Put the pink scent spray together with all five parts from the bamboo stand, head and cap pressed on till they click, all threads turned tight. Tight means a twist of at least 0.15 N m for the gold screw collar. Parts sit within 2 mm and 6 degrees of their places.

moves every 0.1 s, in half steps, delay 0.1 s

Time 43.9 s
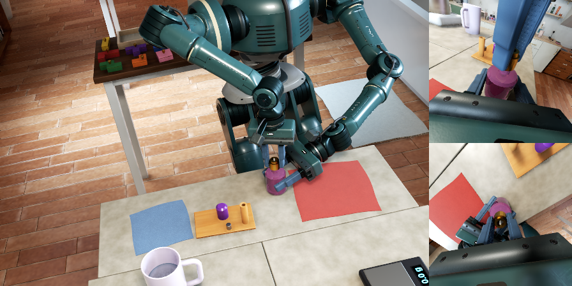C537 R510705492500600500406500533027e451612521 L506715489412526461460500592054e601689568

R498504502500596500500
R498504502500596500500
R498504502502596498500
R498506502502596498500
R498506502502596500500
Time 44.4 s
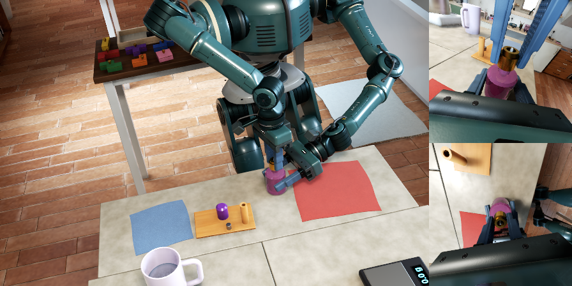C537 R510705492500600499464500593027e454608523 L506715489412526461460500592054e601689568

R498504502502596500500
R498504502502594498500
R497504503502596498500
R497506503502596498500
R499506504502596500500
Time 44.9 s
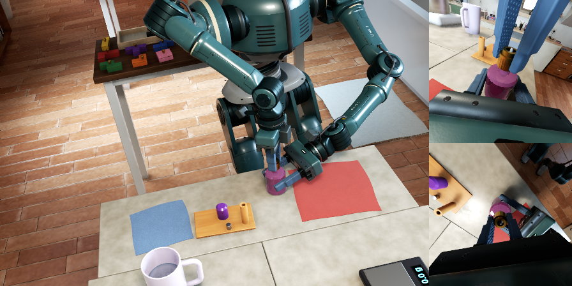C537 R509705492500600500547500588027e455608523 L506715489412527461460500592054e601689568

R499504504502594498500
R499504504502594498500
R499504504502596498500
R499506504502596498500
R499504504502596498500
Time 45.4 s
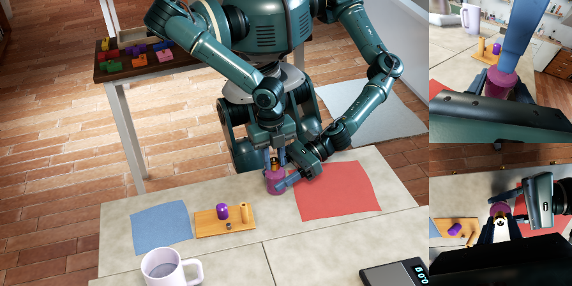C537 R509705492500600499598501521027e455608523 L506715489412526461460501592054e601689568

R500504502502596498500
R500506502502594498500
R500506502500596498500
R500504502500596498500
R500504502500596498500
